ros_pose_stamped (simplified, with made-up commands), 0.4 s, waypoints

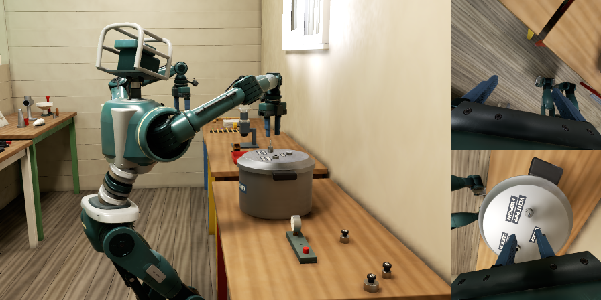R 556 -99 311, 1 0 -100, 99 11 1, 38. L 401 440 351, 0 0 -100, 0 -100 0, 110. Base. Camera -506 -1622 629, 47 86 -20, 87 -49 -1
right_pose: {position: {x: 0.5560, y: -0.0990, z: 0.3110}, orientation: {x: 0.667, y: 0.745, z: 0.003, w: 0.002}}
right_gripper: {position: 0.0380}
left_pose: {position: {x: 0.4008, y: 0.4401, z: 0.3505}, orientation: {x: 1.000, y: 0.000, z: 0.000, w: 0.000}}
left_gripper: {position: 0.1100}
base: {forward: 0.0000, left: 0.0000, turn_left: 0.000}

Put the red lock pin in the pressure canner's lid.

right_pose: {position: {x: 0.5182, y: -0.1921, z: 0.2978}, orientation: {x: 0.398, y: 0.918, z: 0.000, w: 0.001}}
left_pose: {position: {x: 0.4008, y: 0.4399, z: 0.3507}, orientation: {x: 1.000, y: 0.000, z: 0.000, w: 0.000}}
base: {forward: 0.0001, left: 0.0002, turn_left: 0.000}
